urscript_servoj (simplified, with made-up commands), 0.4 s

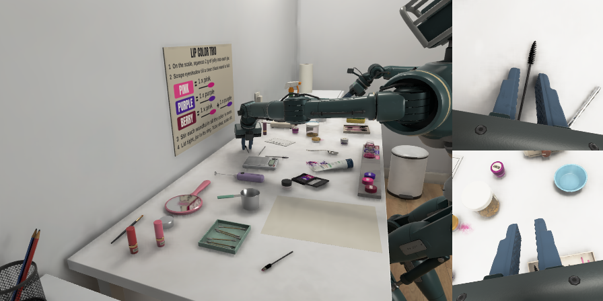R joints 89 71 -84 110 -96 51 11, 540 -273 153, 61 35 -71, 50 -87 0, 18. L joints 85 28 -96 45 -79 57 -21, 697 238 15, 36 -25 -90, -57 -82 0, 20. Torso joints 258. Base. Camera -275 1166 458, 73 -60 -32, -65 -76 -5
right: servoj([1.5577, 1.2471, -1.4640, 1.9187, -1.6742, 0.8925, 0.1932])
right: rq_move(214)
left: servoj([1.4859, 0.4888, -1.6718, 0.7870, -1.3704, 0.9868, -0.3628])
left: rq_move(210)
set_torso([0.258])
set_base([0.000, 0.000, 0.0000])

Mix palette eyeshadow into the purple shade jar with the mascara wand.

left: rq_move(255)
set_base([0.000, 0.000, 0.0002])
